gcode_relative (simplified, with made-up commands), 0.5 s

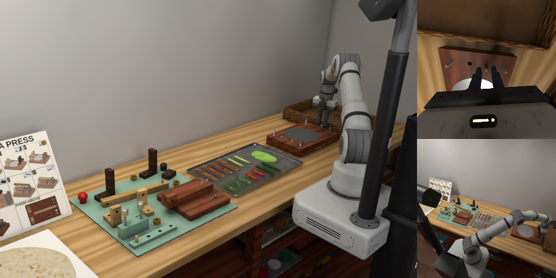R 525 -524 85, 0 1 -100, -98 -20 0, 21. Base. Camera -606 1355 890, 66 -64 -40, -69 -73 4

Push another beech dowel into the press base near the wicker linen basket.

G91 G1 X0.6 Y-0.5 Z4.5
